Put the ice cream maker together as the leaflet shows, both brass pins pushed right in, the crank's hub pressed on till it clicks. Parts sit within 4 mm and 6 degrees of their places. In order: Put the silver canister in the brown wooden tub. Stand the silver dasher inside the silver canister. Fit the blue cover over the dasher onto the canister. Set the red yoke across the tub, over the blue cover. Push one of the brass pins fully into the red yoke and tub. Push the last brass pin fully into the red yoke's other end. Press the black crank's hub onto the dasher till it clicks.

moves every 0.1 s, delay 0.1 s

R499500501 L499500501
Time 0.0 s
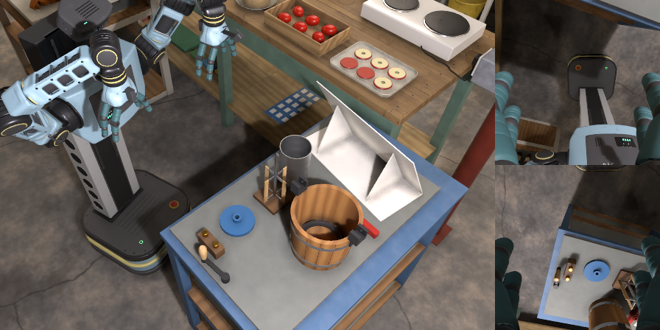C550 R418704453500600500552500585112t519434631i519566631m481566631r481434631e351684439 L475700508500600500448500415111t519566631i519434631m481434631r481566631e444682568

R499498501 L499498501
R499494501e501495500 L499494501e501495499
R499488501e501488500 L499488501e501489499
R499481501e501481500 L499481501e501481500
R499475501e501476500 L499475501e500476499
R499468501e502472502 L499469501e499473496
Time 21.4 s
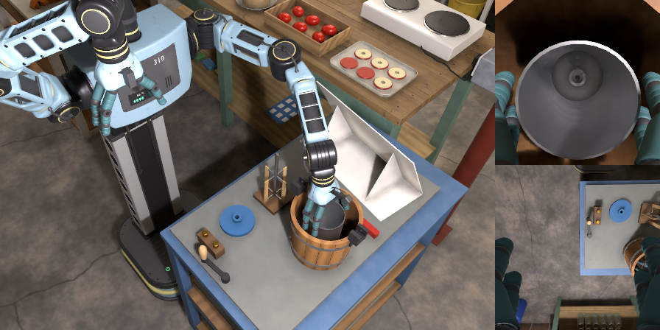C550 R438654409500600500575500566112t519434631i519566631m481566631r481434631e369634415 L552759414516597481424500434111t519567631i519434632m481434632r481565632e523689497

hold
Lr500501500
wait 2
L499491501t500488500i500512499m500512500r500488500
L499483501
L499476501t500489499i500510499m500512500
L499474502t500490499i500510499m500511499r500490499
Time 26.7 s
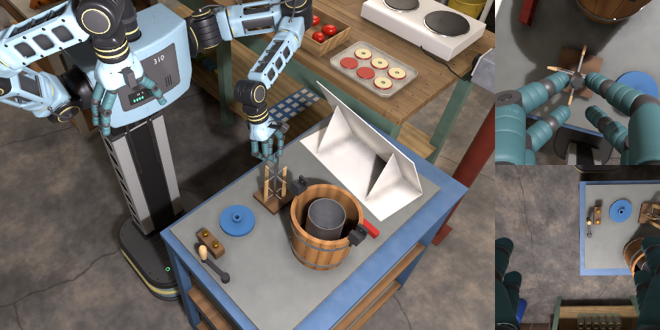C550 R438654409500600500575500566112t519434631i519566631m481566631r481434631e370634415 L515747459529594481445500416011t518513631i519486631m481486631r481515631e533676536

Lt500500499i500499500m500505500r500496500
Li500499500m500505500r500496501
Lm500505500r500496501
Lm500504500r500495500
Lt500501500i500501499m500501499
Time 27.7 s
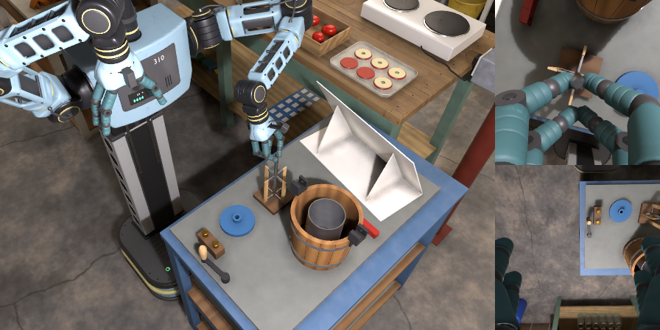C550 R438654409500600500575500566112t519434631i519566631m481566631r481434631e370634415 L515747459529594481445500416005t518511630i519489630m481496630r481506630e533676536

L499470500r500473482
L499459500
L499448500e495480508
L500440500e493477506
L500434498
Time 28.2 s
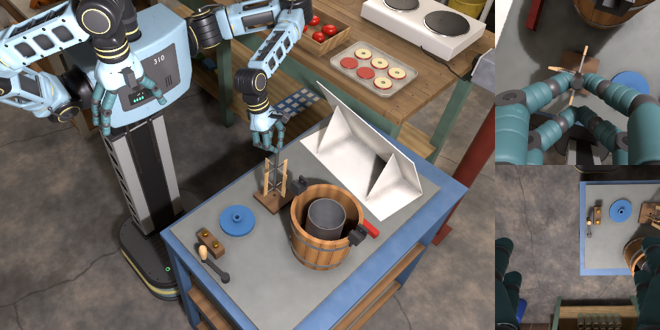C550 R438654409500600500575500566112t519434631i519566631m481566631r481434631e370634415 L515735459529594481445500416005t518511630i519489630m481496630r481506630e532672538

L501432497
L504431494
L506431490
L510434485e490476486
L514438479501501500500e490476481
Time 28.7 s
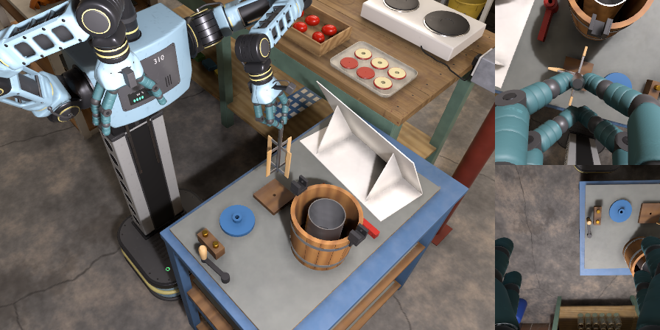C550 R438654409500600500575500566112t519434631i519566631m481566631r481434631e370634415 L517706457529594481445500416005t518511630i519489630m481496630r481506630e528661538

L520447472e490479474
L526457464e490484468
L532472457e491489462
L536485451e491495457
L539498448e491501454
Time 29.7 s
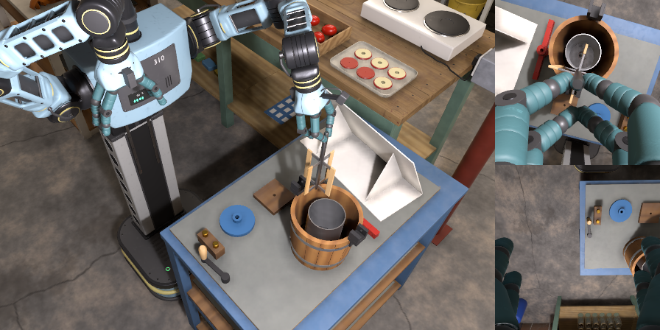C550 R438654409500600500575500566112t519434631i519566631m481566631r481434631e369634415 L542692423527595483445500417005t518511630i519489630m481496630r481506630e520658505

L516531480
L509532489
L504529496
L501524500
L500515502
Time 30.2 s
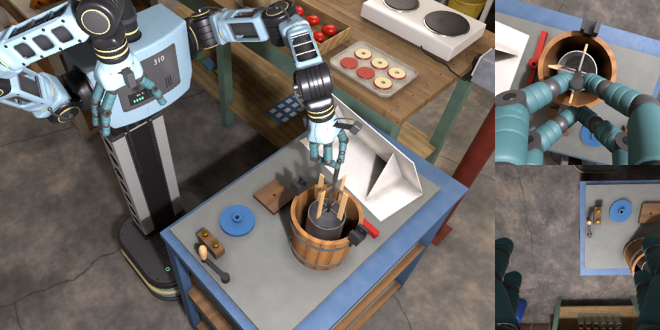C550 R438654409500600500575500566112t519434631i519566631m481566631r481434631e369634415 L548704416528594482444501417005t518511630i519489630m481496630r481506630e520664501

hold
hold
hold
hold
hold
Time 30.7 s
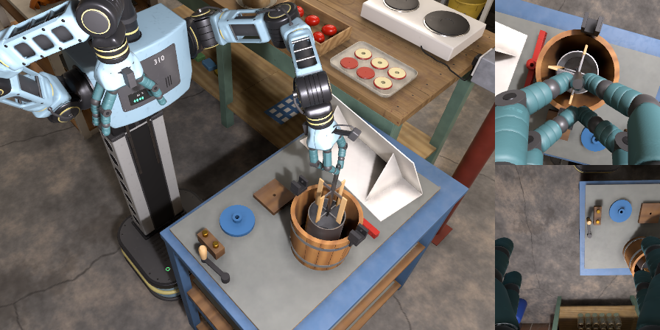C550 R438654409500600500575500566112t519434631i519566631m481566631r481434631e369634415 L548707416528594482445500417005t518511630i519489630m481496630r481506630e521665501

hold
hold
hold
hold
L499504502
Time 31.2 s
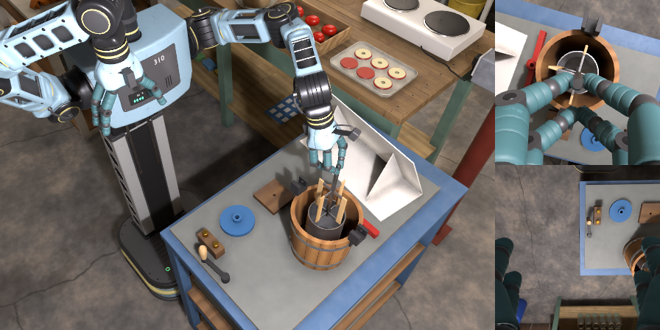C550 R438654409500600500575500566112t519434631i519566631m481566631r481434631e369634415 L548707416528594482445500417005t518511630i519489630m481496630r481506630e521665501

L499510503500499499500
L499518503
L499524503
L499532502
L499538502
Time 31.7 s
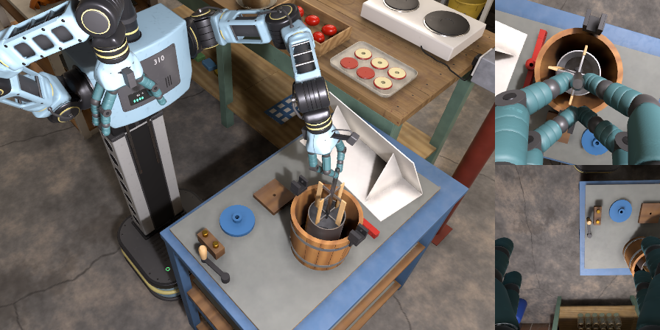C550 R438654409500600500575500566112t519434631i519566631m481566631r481434631e369634415 L548712416529594482445501416005t518511630i519489630m481496630r481506630e522666502

L499544502
L499548502
L499545501
L498538501
L499529501
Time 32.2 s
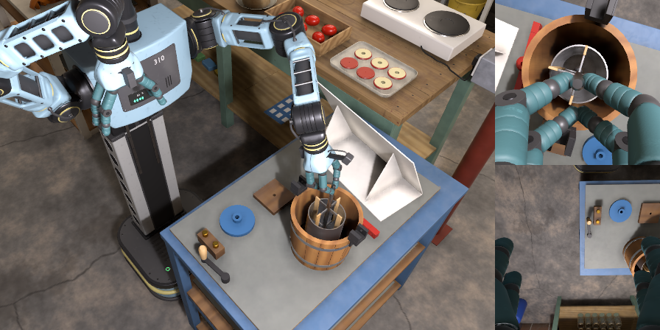C550 R438654409500600500575500566112t519434631i519566631m481566631r481434631e369634415 L548732416529594482445501416005t518511630i519489630m481496630r481506630e525675502

L498522502e500507498
L499517502
L498515502
L499510501
hold
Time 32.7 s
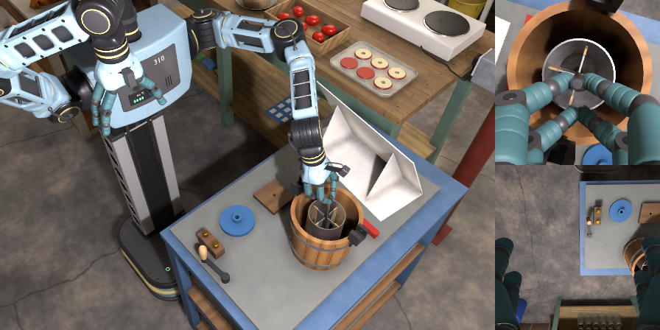C550 R438654409500600500575500566112t519434631i519566631m481566631r481434631e369634415 L548741416529594482445501416005t518511630i519489630m481496630r481506630e525677502

L499500501
hold
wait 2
Lt500491496i500516493m500515492r500485492
Lt500501500i500501500m500501500r500501500
L500498501t500502500i500498500m500498500r500502500
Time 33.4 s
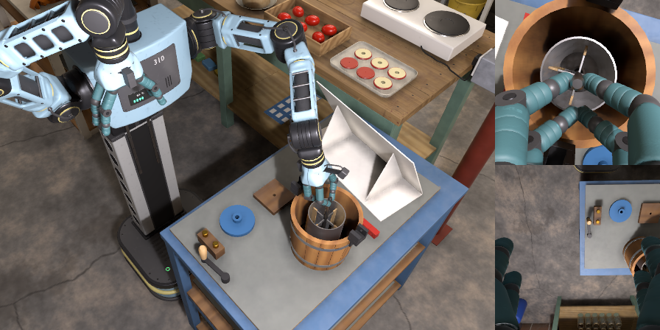C550 R438654409500600500575500566112t519434631i519566631m481566631r481434631e369634415 L548742416529594482445501416007t518512630i519489631m481495630r481507630e525677502

L500497501t500504500i500496500m500496500r500504500
L500491501t500510500i500489500m500485500r500513500
L498484501t500519500i500482499m500479500r500520500
L493477503t500513501i500486500m500481500
L486475505i500492500m500488500
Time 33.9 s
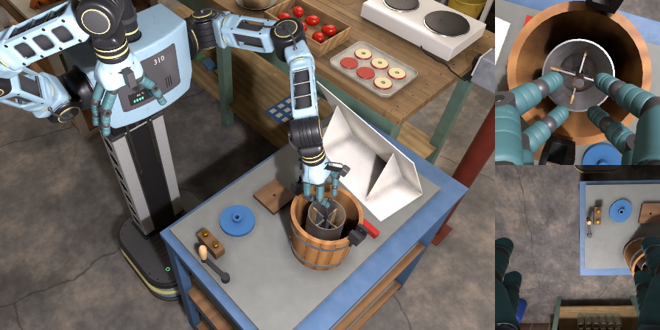C550 R438654409500600500575500566112t519434631i519566631m481566631r481434631e369634415 L548738416529594482445501416038t518528630i519474631m481477631r481524631e525676502

L474480509499500499500r500505500
L462490512
L450500515499500499500
L443509517499500499500m500499500
L439516519
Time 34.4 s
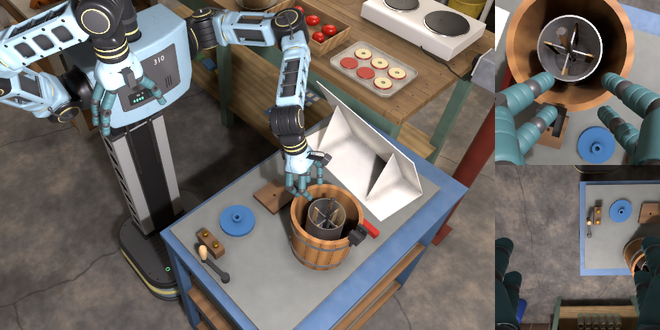C550 R438654409500600500575500566112t519434631i519566631m481566631r481434631e370634415 L535733420531593481445500416041t518529631i519471631m481472631r481528631e526672506

L438523519499500499500e498497497
L439530519499500499500
L441535518
L445542517499500499500
L450547515
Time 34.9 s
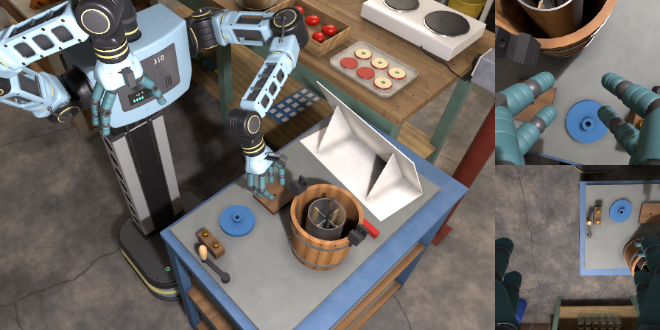C550 R438654409500600500575500566112t519434631i519566631m481566631r481434631e370634415 L509746427533592479445500416041t518529631i519471631m481471631r481528631e525672503

L457552514499500499500
L463556512499501499500
L470559510499501499500
L477559508e488531478
Re501500500 L484553506499500499500
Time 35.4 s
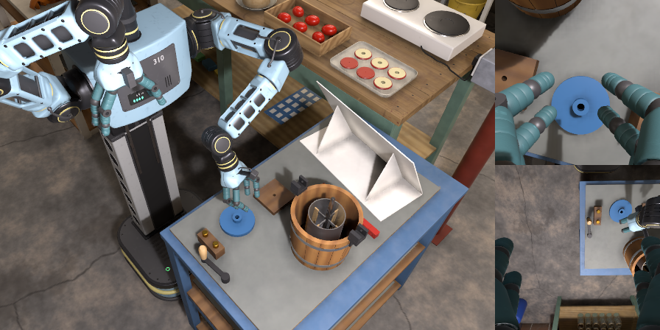C550 R438654409500600500575500566112t519434631i519566631m481566631r481434631e370634415 L494769431535591478445501417041t518529631i519471631m481471631r481529631e520683493

L490546504
L495536503
L497527503499501500500
L499516502
hold
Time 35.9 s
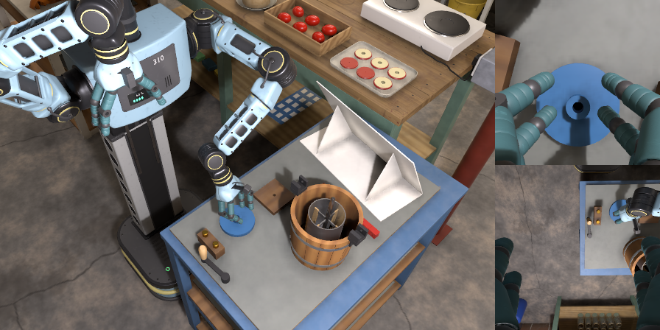C550 R437654409500600500575500566112t519434631i519566631m481566631r481434631e369634415 L492783432535591477445500417041t518529631i519471631m481471631r481529631e517690489

hold
hold
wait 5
L501506500500499500500
L501512500
L501516500
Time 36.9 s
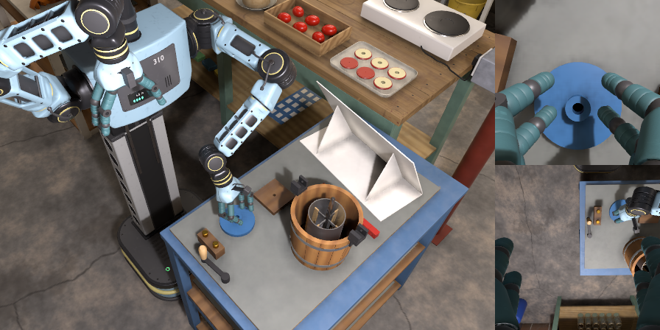C550 R438654409500600500575500566112t519434631i519566631m481566631r481434631e369634415 L492785432535591477445500417041t518529631i519471631m481471631r481529631e517692489

L500516500
L500511501
hold
hold
hold
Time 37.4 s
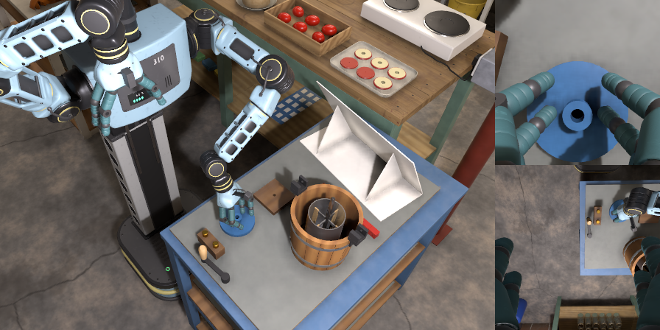C550 R438654409500600500575500566112t519434631i519566631m481566631r481434631e369634415 L492790432535591477445500416041t518529631i519471631m481471631r481529631e516695488

Lt500494500i500506500m500505500r500494500
Lt500498500i500503500m500502500r500497500
Lt500491498i500513497m500513497r500486497
Lt500484495i500524492m500525492r500475492
Lt500479492i500531486m500532486r500468486
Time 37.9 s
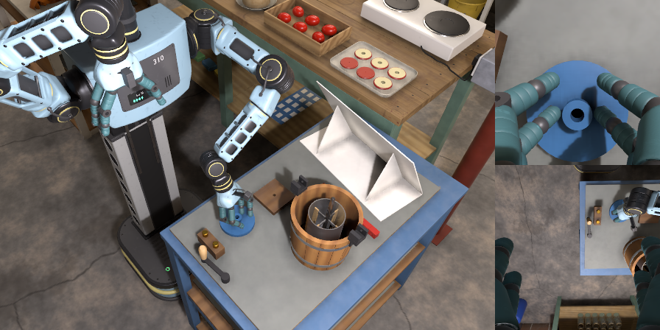C550 R437654409500600500575500566112t519434631i519566631m481566631r481434631e369634415 L492790432535591477445500416020t518519629i519483629m481479630r481521630e516695488

Li500524489m500528488r500472487
Lt500493497i500512494
Lt500498500i500503500m500523490r500476490
Lt500505502i500494503m500514495r500485495
Lt500511504i500485506m500504499r500495499
Lt500512504i500482506m500500501r500499500
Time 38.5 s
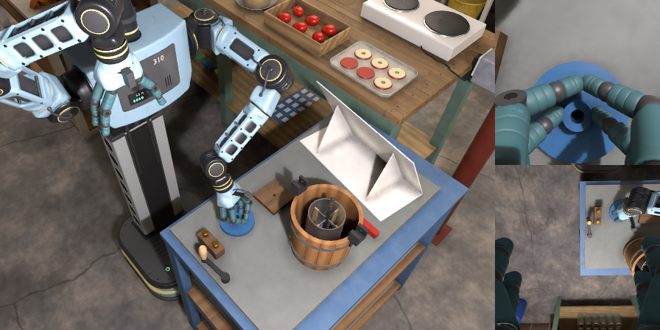C550 R438654409500600500575500566112t519434631i519566631m481566631r481434631e369634415 L492790432535591477445500416000t518512627i519496625m481480630r481520630e516695488

Lt500502501i500496502m500511497r500488497
L500500501t500488496i500515493m500524490r500476490
Lt500483493i500523488m500529486r500471486
Lt500488495i500518491m500528487r500472487
Lt500495498i500508496r500473487
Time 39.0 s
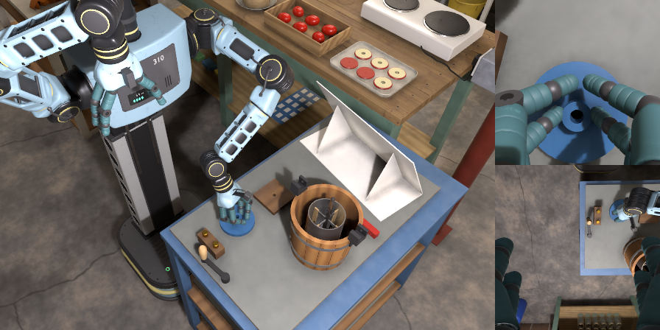C550 R438654409500600500575500566112t519434631i519566631m481566631r481434631e369634415 L492790432535591477445500416000t518509626i519498623m481480630r481519630e516695488

L500498501t500502501i500499501m500519492r500481492
L500492501t500508503i500490504m500510497r500491497
L500483501t500514504i500481506m500500501r500501500
L501471501t500508503i500488505m500505499r500495499
L502461500t500496499i500505498m500518494r500482494
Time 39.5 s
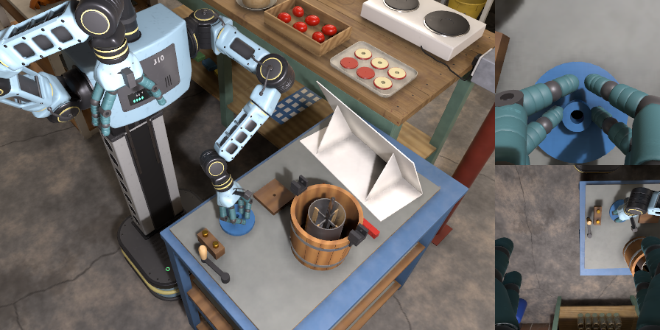C550 R438654409500600500575500566112t519434631i519566631m481566631r481434631e369634415 L492787432535591477445500416016t518519629i519487628m481479631r481521630e517692489

L504450499t500484493i500522489m500529486r500471486
L507442498t500485493
L512437497t500491496i500513493r500473487
L517435496t500499500i500503499m500524489r500477490
L523436494500500500500t500505502i500494503m500514494r500486495e509465523
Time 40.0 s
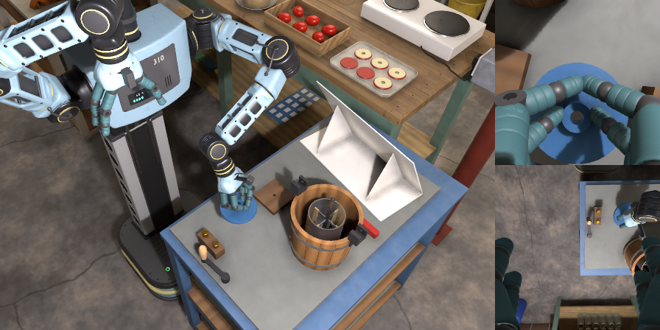C550 R438654409500600500575500566112t519434631i519566631m481566631r481434631e369634415 L494769431535591477445500416000t518509625i519498623m481480630r481519630e520682493

L527437492t500511504i500485506m500504499r500496499
L533440490t500513504i500482506m500500499r500501500
L537443489t500502501i500496501m500512496r500489496
L542447488t500489496i500514493m500524490r500477490
L545451487500500500500t500483493i500522489m500527487r500473487
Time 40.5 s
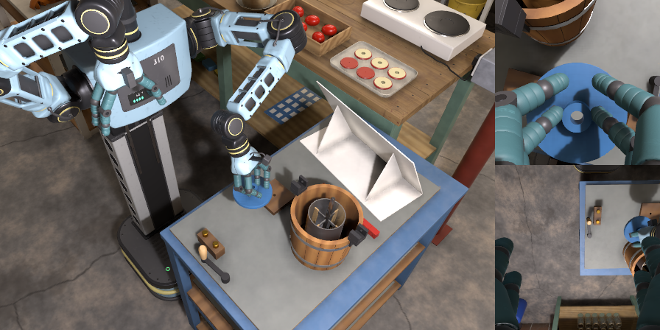C550 R438654409500600500575500566112t519434631i519566631m481566631r481434631e369634415 L508742427535591477445500416017t518519629i519485628m481484629r481516629e524669505

L549456485t500484494i500522490m500522490r500478490
L553460484t500509505i500487507m500489506r500511506
L556465483i500483508m500487506r500514506
L558470482i500484507r500513505
L559477482i500491503
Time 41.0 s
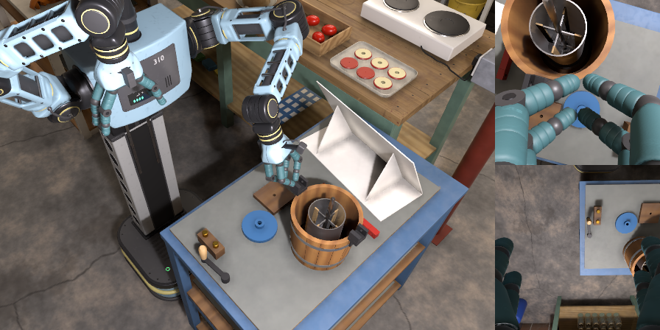C550 R438654409500600500575500566112t519434631i519566631m481566631r481434631e369634415 L529725420534591477445500417013t518517630i519487629m481486629r481514629e525667507

L559484482499501499500r500503501
L555493483t501500500i500499500
L549500485
L538510489
L528518492
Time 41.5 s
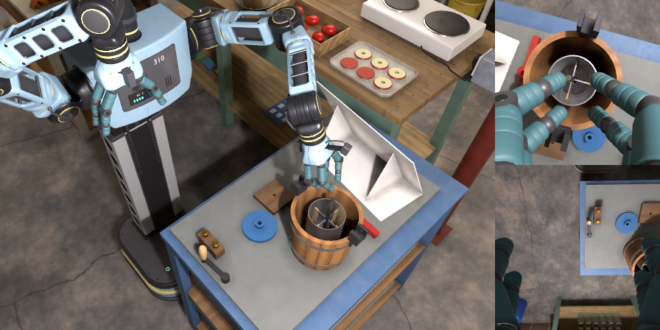C550 R438654409500600500575500566112t519434631i519566631m481566631r481434631e369634415 L551720413534591477444499417020t519519631i519482631m481482631r481518631e523671502

L516522496
L508521498
L502513500
L500507501
hold
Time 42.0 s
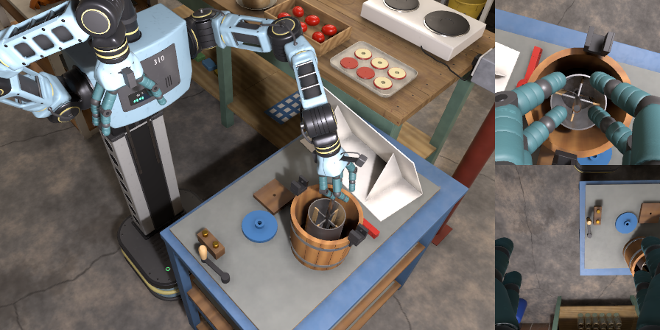C550 R438654409500600500575500566112t519434631i519566631m481566631r481434631e369634415 L557727411535591476444500417020t519519631i519482631m481482631r481518631e523674500

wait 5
L498499501
hold
hold
hold
L492498504t499506500i500493500m500493500r500507500
